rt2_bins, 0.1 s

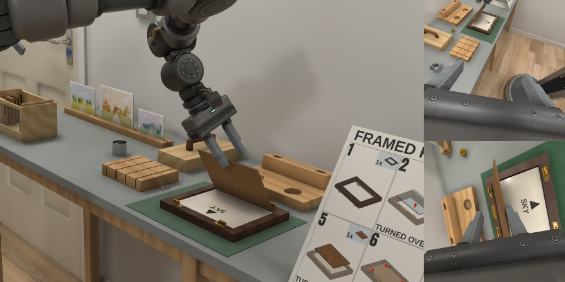R 564 -454 132, 15 -53 -83, -86 34 -38, 42. L 506 124 303, -7 -81 -58, -98 15 -9, 110. Camera -574 -896 525, 88 38 -29, 41 -91 4

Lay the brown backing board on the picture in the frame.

0 124 130 125 128 128 128 157 128 128 128 128 128 128 0
